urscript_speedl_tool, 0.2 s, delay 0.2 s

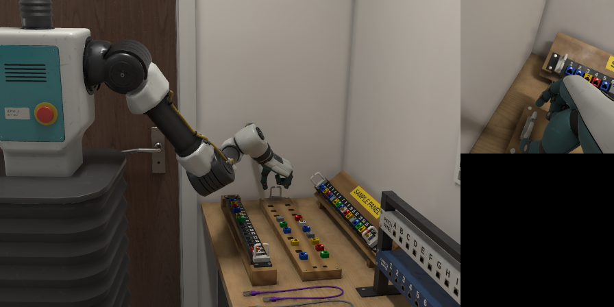R 153 601 1689, -6 94 33, 99 0 16, 35, tips 15 12 124, 15 81 125, 6 44 74, -10 40 66, -21 39 60. Base. Camera 677, 0 28 96, 100 -1 0

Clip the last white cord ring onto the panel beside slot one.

speedl(in_tool([-0.014, 0.002, 0.040, 0.00, 0.00, 0.00]), a=5)
rq_move(161)
set_thumb([0.000, 0.000, 0.000])
set_index([0.000, 0.000, 0.000])
set_middle([0.000, 0.000, 0.000])
set_ring([0.000, 0.000, 0.000])
set_little([0.000, 0.000, 0.000])
set_base([0.000, 0.000, 0.00])
